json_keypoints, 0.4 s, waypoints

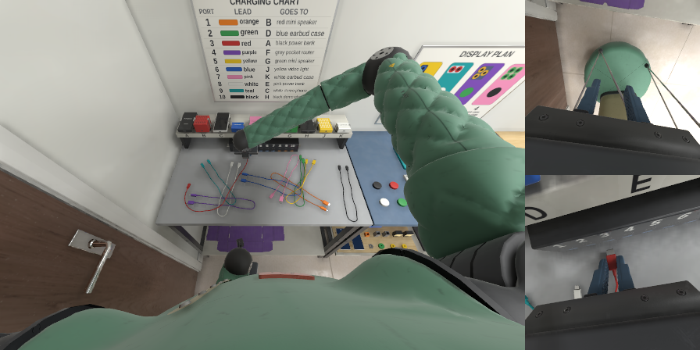R 779 -41 837, 45 -8 -89, -17 -99 0, 15. L 249 40 708, -2 -2 -100, -27 -96 2, 40. Base. Head -9 54. Camera 131 -13 1550, 57 -9 -82, -16 -99 0
{"right": {"points": [725.0, -31.4, 943.7, 782.0, -23.3, 837.0, 776.1, -57.8, 836.9]}, "left": {"points": [251.4, 41.5, 828.4, 241.0, 10.6, 709.1, 257.0, 68.4, 707.8]}, "base": [0.0, 0.0, 0.000], "head": [-0.164, 0.948]}

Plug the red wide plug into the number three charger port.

{"right": {"points": [729.6, -33.4, 942.9, 787.6, -32.5, 837.4, 784.4, -52.3, 837.4]}, "left": {"points": [251.2, 41.7, 828.5, 240.8, 10.8, 709.2, 256.8, 68.6, 707.9]}}
